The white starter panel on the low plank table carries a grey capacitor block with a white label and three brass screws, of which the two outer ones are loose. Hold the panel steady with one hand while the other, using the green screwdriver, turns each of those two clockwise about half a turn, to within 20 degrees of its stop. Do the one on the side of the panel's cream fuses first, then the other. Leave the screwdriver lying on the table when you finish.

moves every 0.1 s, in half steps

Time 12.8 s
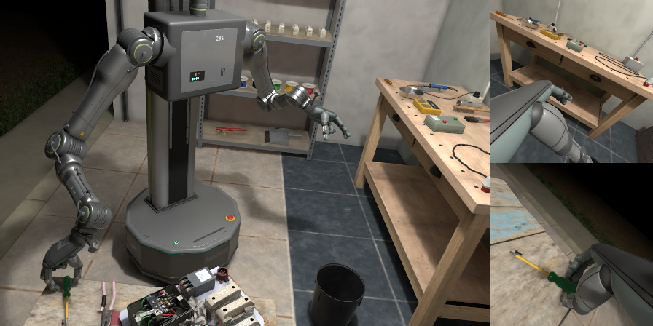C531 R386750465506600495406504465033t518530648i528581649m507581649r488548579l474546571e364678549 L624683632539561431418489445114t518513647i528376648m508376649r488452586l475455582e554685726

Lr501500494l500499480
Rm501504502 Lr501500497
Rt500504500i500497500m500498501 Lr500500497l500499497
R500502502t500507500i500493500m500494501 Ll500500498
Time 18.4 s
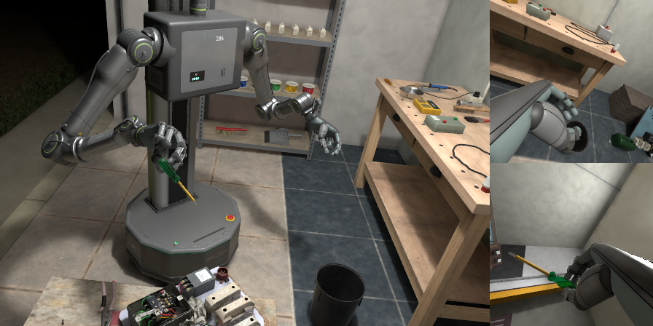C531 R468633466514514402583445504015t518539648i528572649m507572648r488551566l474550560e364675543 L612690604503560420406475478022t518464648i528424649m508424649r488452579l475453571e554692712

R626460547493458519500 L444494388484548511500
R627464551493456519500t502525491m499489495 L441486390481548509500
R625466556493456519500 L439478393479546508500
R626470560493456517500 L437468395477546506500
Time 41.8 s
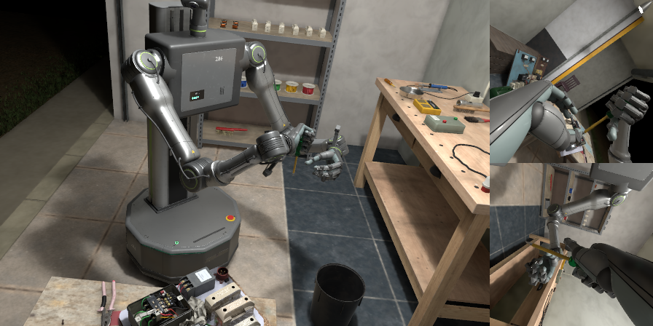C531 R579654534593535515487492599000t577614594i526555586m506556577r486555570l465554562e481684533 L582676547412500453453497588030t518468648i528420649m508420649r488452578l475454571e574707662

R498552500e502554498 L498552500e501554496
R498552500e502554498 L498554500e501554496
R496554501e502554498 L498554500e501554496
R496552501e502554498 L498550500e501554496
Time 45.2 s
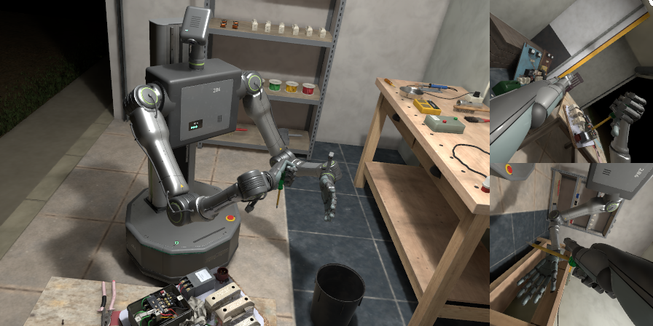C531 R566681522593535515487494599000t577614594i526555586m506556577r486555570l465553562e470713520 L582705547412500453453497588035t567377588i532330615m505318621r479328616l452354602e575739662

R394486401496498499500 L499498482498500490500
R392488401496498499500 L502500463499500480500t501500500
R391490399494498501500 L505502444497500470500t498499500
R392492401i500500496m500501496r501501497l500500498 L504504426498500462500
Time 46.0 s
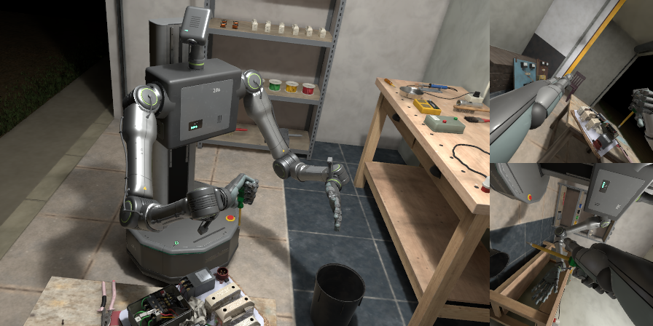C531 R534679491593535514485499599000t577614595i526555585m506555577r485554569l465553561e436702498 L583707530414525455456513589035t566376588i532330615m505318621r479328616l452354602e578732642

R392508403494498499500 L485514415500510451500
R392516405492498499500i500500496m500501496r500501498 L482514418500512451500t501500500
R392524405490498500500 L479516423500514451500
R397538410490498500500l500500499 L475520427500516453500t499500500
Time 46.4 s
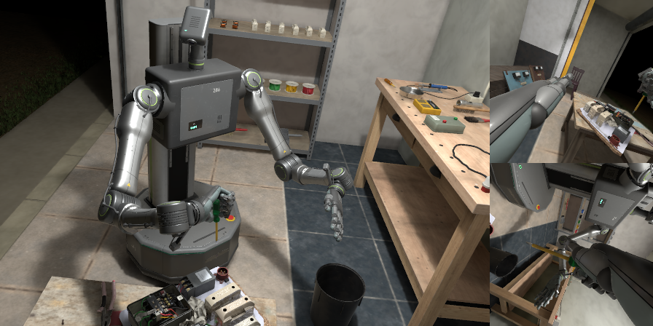C531 R514681473593535514484504599000t577614595i526554585m506555576r485554569l465552560e422695493 L581712514422549461469524592035t567377588i532330615m505318621r479328616l452354602e577726627

R403554419488498500500i500500496r500501498 L472524430500518453500
R418570437488498500500 L468526434500520455500
R440580458488498500500 L465528439500522455500
R461578476488498500500l500500499 L464528445501524457500
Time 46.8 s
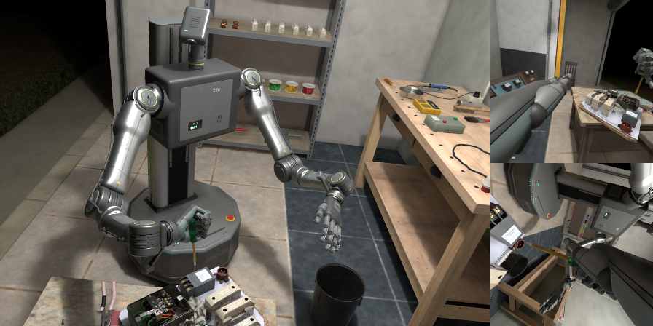C531 R500691462593535513482510598000t577614594i526554584m506555576r486554568l465552560e414693492 L576717503433568469486530594035t566377588i532330615m505318621r479328616l452354602e574719615

R478570492r500501498 L463530448501524457500
R490558500492498501500i500500497 L459532452501526459500
R495548505494498501500 L460534456501526459500
R497540507 L459536460501528459500
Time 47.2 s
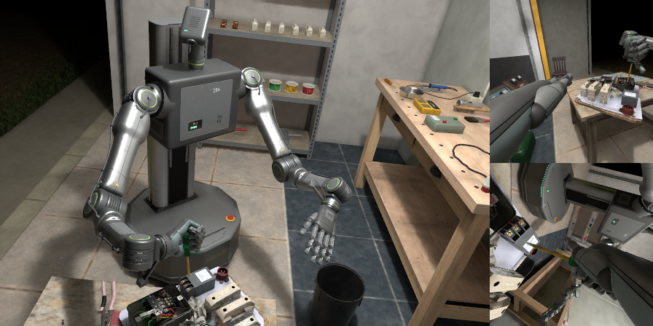C531 R497702460593535513481514597000t577614594i526554585m506555576r486553568l465552559e412697494 L570723495447582478507530595035t566377588i532330615m505318621r479328616l452354602e570712604

R499534506496498501500 L459536462501530459500
R499524504 L456536467499530462500
R501518504 L454538469502532463500
R501510504 L453538472502532463500
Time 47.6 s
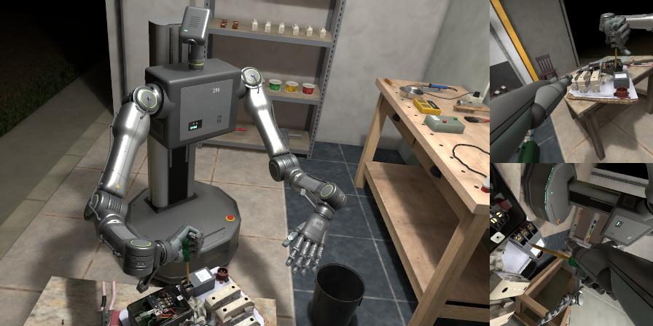C531 R497707461593535513480516597000t577614594i526554585m506555576r486553568l465552559e412699496 L564730490463592487529525592036t566377588i532330615m505318621r479328616l452354602e565706596

R501504504 L451536472502534463500
R499500504498500500500 L451538472500534465500
L449540472500534465500
L449546474502536467500
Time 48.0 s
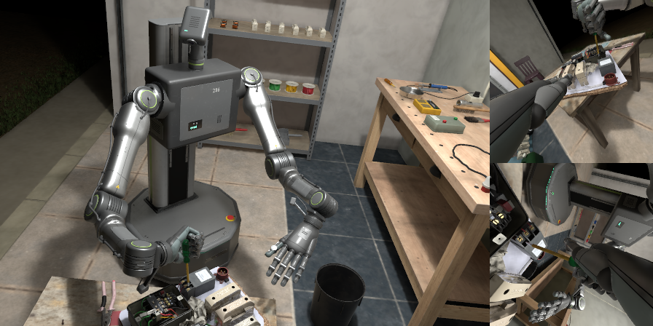C531 R497708461593535513480516597000t577614594i526554585m506555576r486553568l465552559e412700496 L557737485480598493551516585036t566377588i532330615m505318621r479328616l452354602e559699588

R500496502 L448550479502536467500
L454554481502532473500
L461554484501524480500
L474550488500514488500
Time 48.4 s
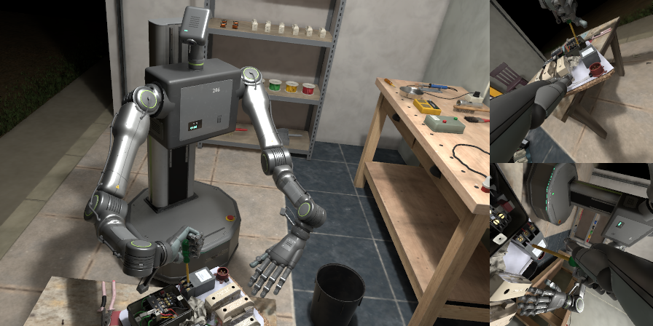C531 R497708461593535513480516597000t577614594i526554585m506555576r486553568l465552559e412700496 L550747481495600498567505574036t566377588i532330615m505318621r479328616l452354602e553690580

L483542493
L491534497
L496528503
L499522506e498448478
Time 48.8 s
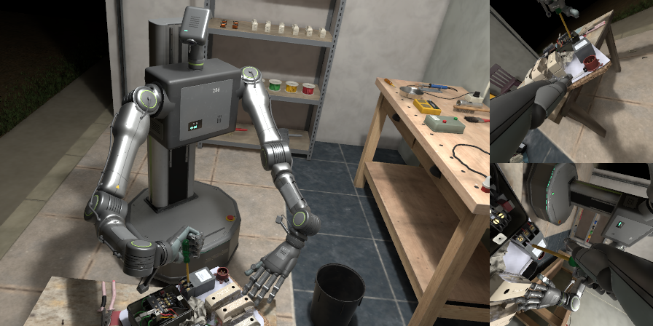C531 R497708461593535513480516597000t577614594i526554585m506555576r486553568l465552559e412700496 L548754479497600498569503572036t566377588i532330615m505318621r479328616l452354602e551682576

L499516508e497450482
L500512510500500498500e498468488
L500510512m500502503e497494496
Lm499504504e499508504
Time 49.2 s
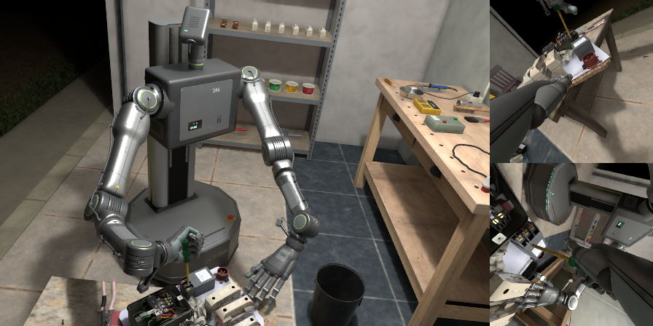C531 R497708461593535513480516597000t577614594i526554585m506555576r486553568l465552559e412700496 L549756479497600496569505572037t566377588i532330615m506314617r479328616l452354602e551676574

Lm499505506
R500498502
hold
Lm498506507
Lm498507508
Lm498507509
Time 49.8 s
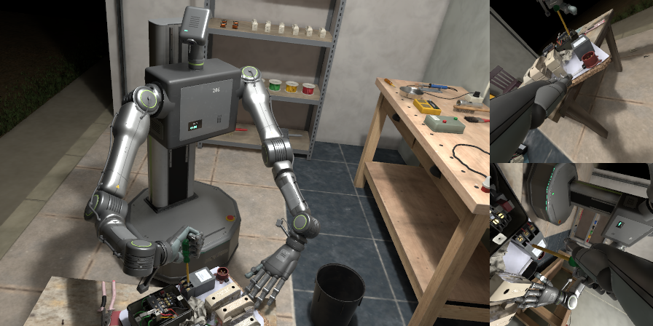C531 R497708461593535513480516597000t577614594i526554585m506555576r486553568l465552559e412700496 L549756479496600495570506572037t566377588i532330615m506314617r479328616l452354602e552678575

Lm498507509
Lm498509510
R503498504 Lm498508509
Lm498508509
Lm498509510
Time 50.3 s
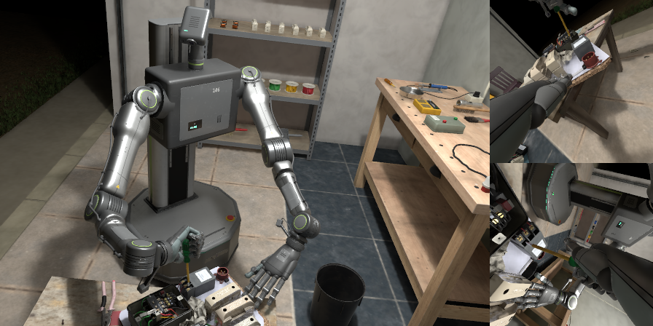C531 R497708461593535513480516597000t577614594i526554585m506555576r486553568l465552559e412700496 L549756479496600495570506571037t566377588i532330615m506315619r479328616l452354602e552678575

Lm498510511
hold
Lm498511511
Lm498511511
R500502502500500502500 Lm498511511
R502508502 Lm498511511
R503514504499498504500 Lm498511512
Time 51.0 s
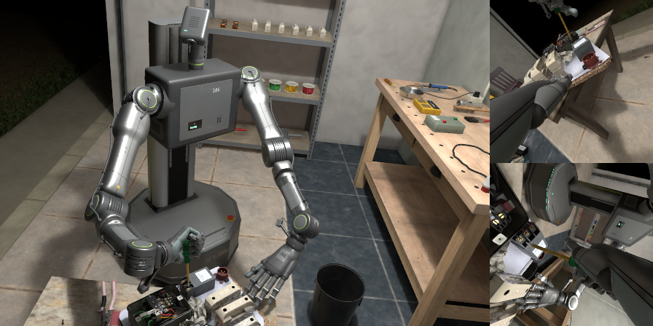C531 R497709461592536513480516597000t577614594i526554585m506555576r486553568l465552559e413700496 L549756479496600494570507571036t566377588i532330615m505317620r479328616l452354602e552678575

R503516504
R503514504499496504500
R501512504
R500508502 Lm498512512
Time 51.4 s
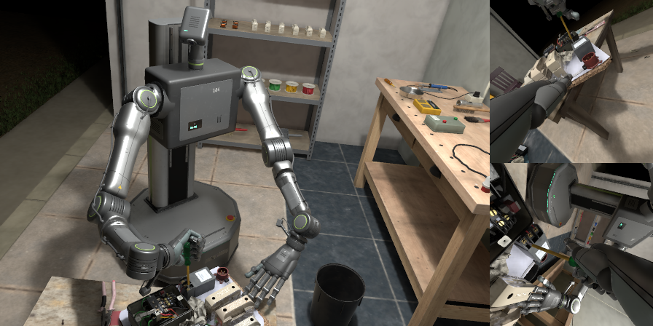C531 R498711462592537515478516596000t577614594i526554585m506555576r486553568l465552559e414701496 L549756479496600494570507571036t566377588i532330615m505317620r479328616l452354602e552678575

R500506502
R500502498500508500500
R502500498500512500500
R500500502500504500500
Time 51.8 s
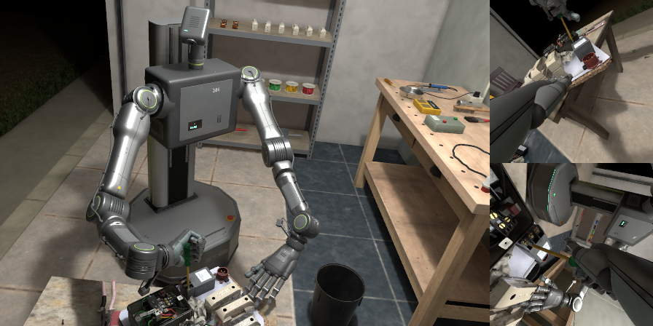C531 R498712461592538512481516597000t577614594i526554585m506555576r486553568l465552559e413701497 L549756479496600494570507571036t566377588i532330615m505317621r479328616l452354602e552678575

R499500506500496500500i500500499m500501499r500501500l500500501
R499500504500498500500i500500498
R500500502502506500500
R499500504502502500500m500501499l500500501 Lm498512512
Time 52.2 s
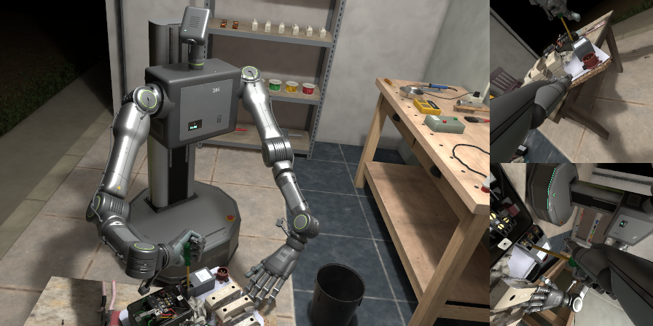C531 R498712461592538511482516597000t577614595i526553585m506555577r486554569l465552560e413701497 L549756479496600494570507571036t566377588i532330615m505317621r479328616l452354602e552678575

R499500506500496500500
R499500504500500500500i500500495m500501495r500501497l500500498
R502500498500510498500
R501502494502516498500
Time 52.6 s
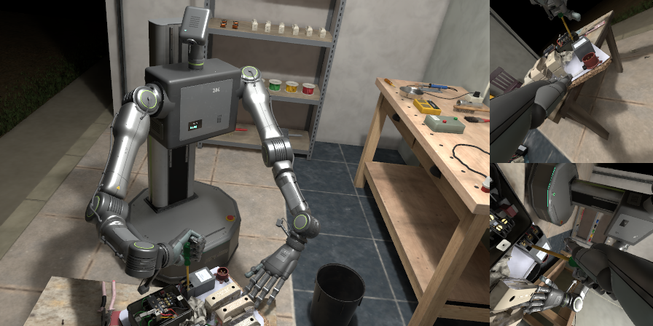C531 R498712461592538510483516597000t577614595i526553584m506554576r486553568l465552558e412702497 L549756479496600494570507571036t566377588i532330615m505317621r479328616l452354602e552678575

R503502491502514498500
R503502493502510498500m500502496
Rl500501499
hold
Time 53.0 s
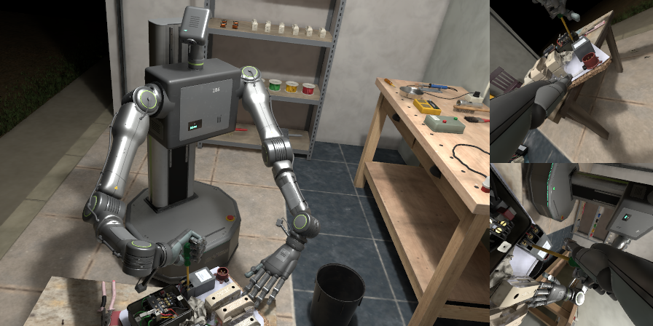C531 R498712460592538505488515598000t577614594i526553584m506554576r486553568l466552558e410703498 L549756479496600494570507571036t566377588i532330615m505317621r479328616l452354602e552678575

hold
R501500506500492498500
R501498508500484498500 Lm499513512
R502498510500480498500
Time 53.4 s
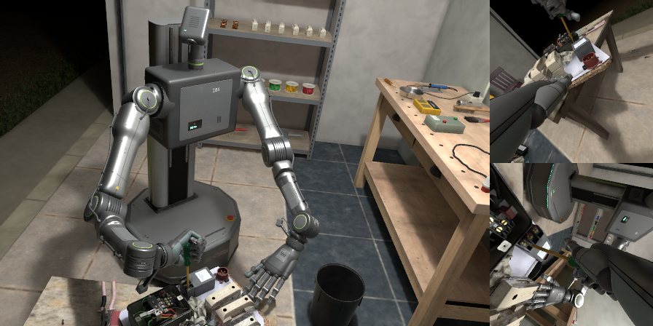C531 R498712461592538509484515597000t577614594i526553584m506554576r486553568l466552558e411702498 L548756479496600494570507571036t566377588i532330615m505318621r479328616l452354602e552678575

R501498508500482498500
R502498502500496498500 Lm499513513
R502498498500506498500r500501498
R500498498498504500500l499500499
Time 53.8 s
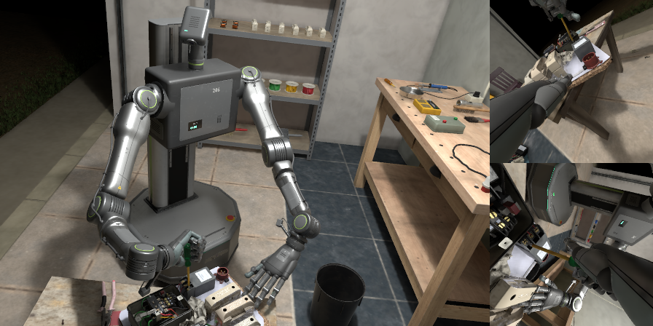C531 R498712461592537512481515597000t577614594i526553584m506554576r486553568l466552558e414701497 L549756479496600494570507571035t566377588i532330615m505318621r479328616l452354602e552678575

R500498502498494500500i500500498m500501499r500501500l500500501
R500498500498498500500
R502500498500506500500l500500501
R499500496500514500500i500500496m500501495r500501497l500501498
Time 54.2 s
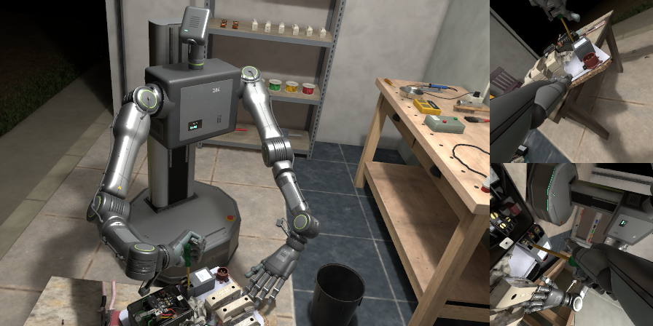C531 R498712461592538511482515597000t577614594i526553585m506554577r486553568l465552558e414701497 L549756479496600494570507571035t566377588i532330615m505318621r479328616l452354602e552678575

R500500498500516498500 Lm498512513
R500500500500512498500
hold
hold
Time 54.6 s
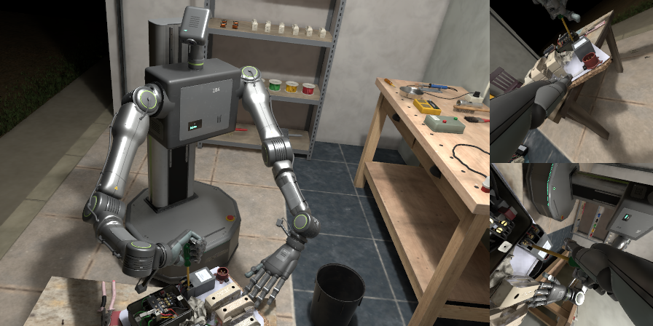C531 R498712460593537505488516598000t577614594i526553584m506554575r486553567l466552557e410703498 L549755479496600494570507571036t566377588i532330615m505317622r479328616l452354602e552678575

Lm498513513
Lm498513512
Ri501500496
R502500500502504498500 Lm498512511
R501500496502512498500
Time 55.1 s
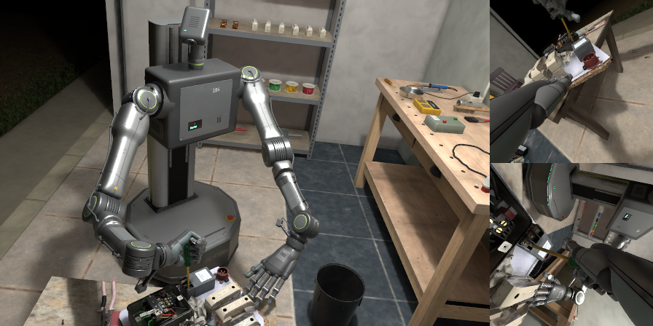C531 R498712460593537504489515598000t577614594i527552584m506554575r486553567l466552557e410703498 L549755479496600494570507571035t566377588i532330615m505318621r479328616l452354602e552678575

R500500490502524498500i500500496m500502496
R499500484504534497500
R499500480504544497500
R496500478506548497500
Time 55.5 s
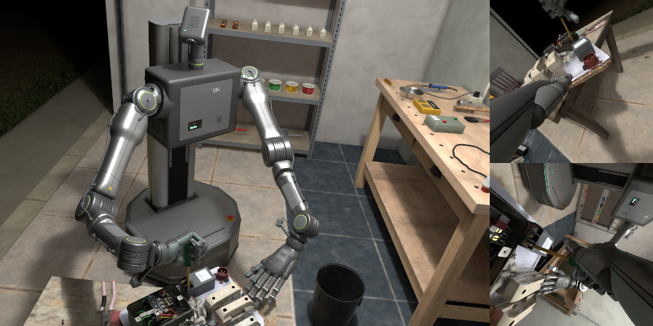C531 R498712456592538487508513599000t577614594i526552583m506554575r486553567l466552557e403705500 L548756479496600494570507571035t566377588i532330615m505318621r479328616l452354602e552678575

R496500476506550497500
R494500477506550497500
R494500477506550497500
R492500477506550499500 L500506514507498495500
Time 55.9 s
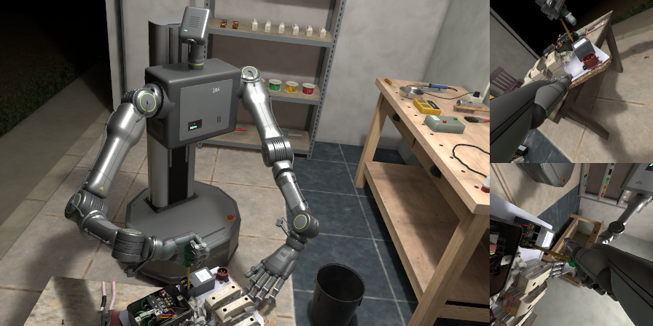C531 R497712451585538464535510593000t577614594i526552583m506554575r486553567l466552557e394707505 L548755479496600494570507571035t566377588i532330615m505318621r479328616l452354602e552678575

R492502477506552499500
R490502477504552499500
R488502480504552499500
R486502480504550501500
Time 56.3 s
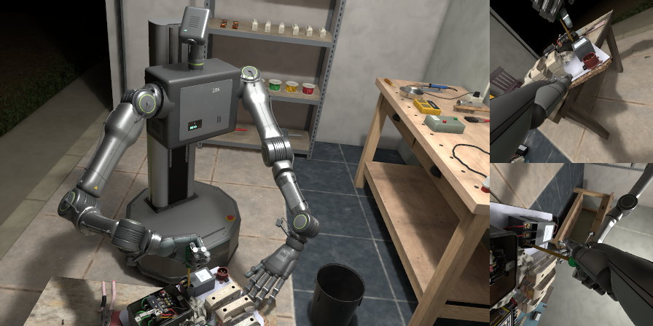C531 R495713446571541443560508580000t577614594i526552583m506554575r486553567l466551557e386710509 L548755479496600494570507571035t566377588i532330615m505318621r479328616l452354602e552678574

R487502482504550501500
R485502484502550502500 Lm498511512
R483502487500552500500
R482502489500552500500
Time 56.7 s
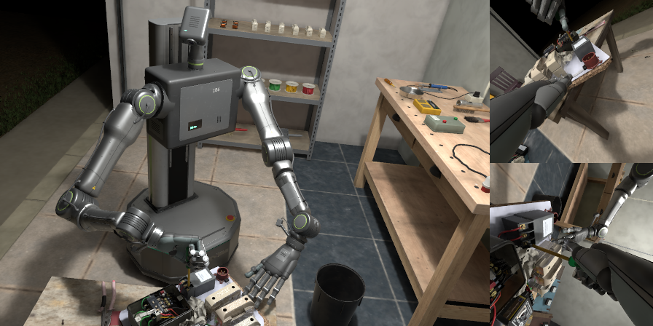C531 R492713443553543427579507561000t577614594i526552583m506554575r486553567l466551557e383712513 L549755479496600494570507571036t566377588i532330615m505317621r479328616l452354602e552678575

R480502491500552500500 Lm498511511
R481500493498552500500 Lm498512512
R479500496498552500500r499501498 Lm498512511
R477500496498552498500 Lm498511511
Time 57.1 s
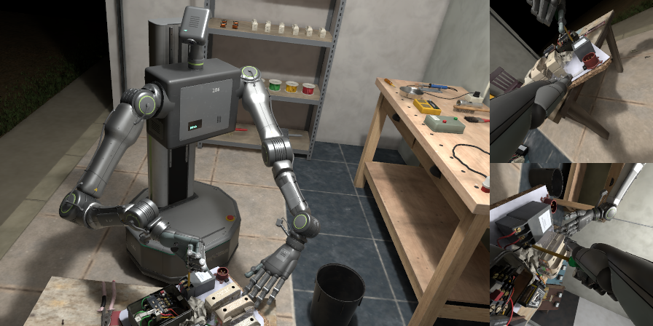C531 R487713441530544415593507536000t577614594i526552583m506554575r485553567l466551557e384717516 L549755479496600494570507571035t566377588i532330615m505318621r479328616l452354602e552678575

R477500496498552498500
R476500500498552498500r500501498
R476500502498552500500
R476500502498552500500
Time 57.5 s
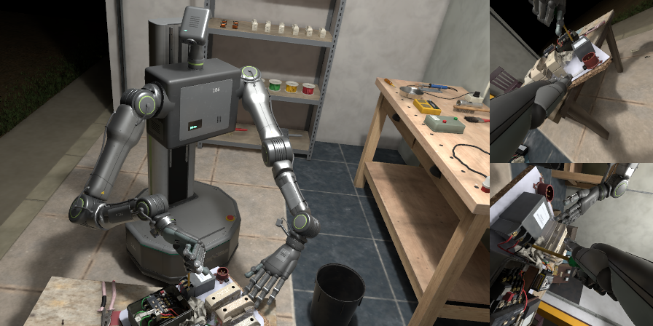C531 R483713440506543410599507510000t577614594i526552583m506554575r485553567l466551557e389723520 L549756479496600494570507571036t566377588i532330615m505317621r479328616l452354602e552678575

R478500504498554500500r500501498
R479500506498554500500i500500496
R479500508498554500500
R477500510498554502500m500502496 Lm499512512
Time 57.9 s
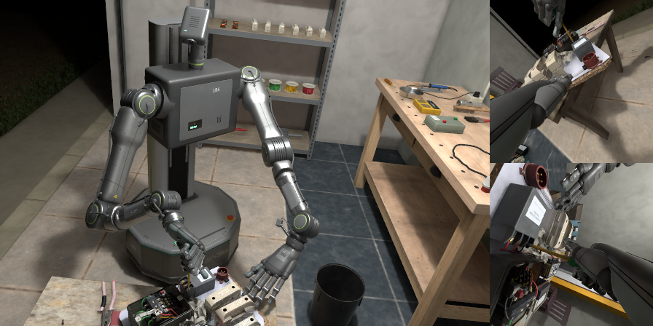C531 R478713441481543412598506481000t577614594i526552583m506554575r485552566l466551557e401730525 L549756479496600494570507571036t566377588i532330615m505317621r479328616l452354602e552678575

R480500512498552502500
R482500511498550502500
R484500513498544502500
R488500510498536502500 Lm498512512
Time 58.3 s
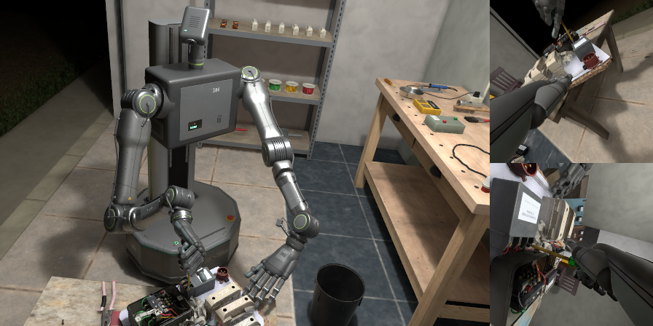C531 R474713443459543420590507457000t577614594i526552583m506554575r485553567l466551557e414735529 L549755479496600494570507571036t566377588i532330615m505317621r479328616l452354602e552678574

R491500510498526502500
hold
hold
hold
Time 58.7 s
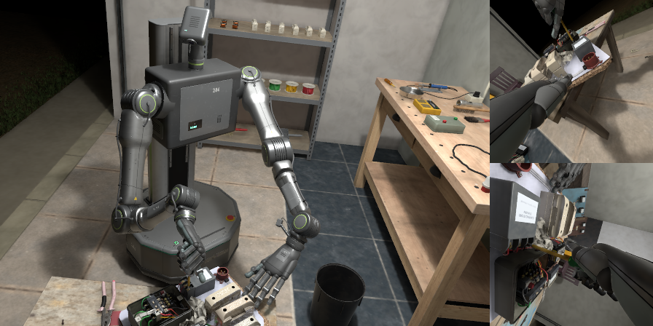C531 R473713444452543423586507450000t577614594i526552583m506554575r485553567l466551557e420737531 L549755479496600494570507571036t566377588i532330615m505317621r479328616l452354602e552678574

hold
R498502502500508500500
R495502505500516500500
R491502510500528502500
